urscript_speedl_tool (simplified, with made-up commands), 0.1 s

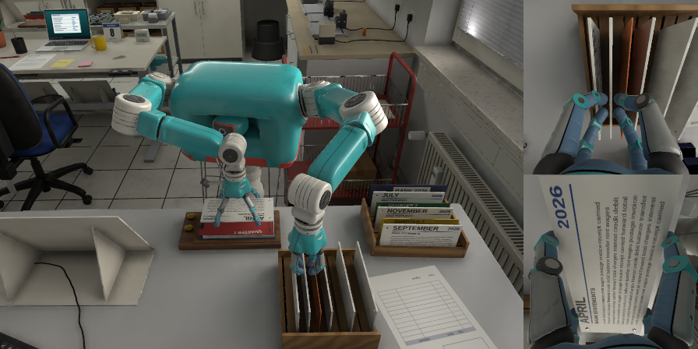R -88 754 886, 1 100 -2, 71 1 70, 126, tips 0 -82 117, 81 0 118, 0 82 118, -82 0 117. L 85 700 622, 0 100 -1, 71 0 71, 17, tips 0 15 123, 15 0 123, 0 -15 123, -15 0 123. Base. Camera 1583, -1 57 82, 100 2 0

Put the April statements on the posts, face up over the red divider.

right: speedl(in_tool([0.001, 0.001, 0.019, 0.00, 0.00, 0.00]), a=5)
right: rq_move(0)
right: set_thumb([0.000, 0.000, 0.000])
right: set_index([0.000, 0.000, 0.000])
right: set_middle([0.000, 0.000, 0.000])
right: set_ring([0.000, 0.000, 0.000])
left: speedl(in_tool([0.000, 0.000, 0.000, 0.00, 0.00, 0.00]), a=5)
left: rq_move(220)
left: set_thumb([0.000, 0.000, 0.000])
left: set_index([0.000, 0.000, 0.000])
left: set_middle([0.000, 0.000, 0.000])
left: set_ring([0.000, 0.000, 0.000])
set_base([0.000, 0.000, 0.00])
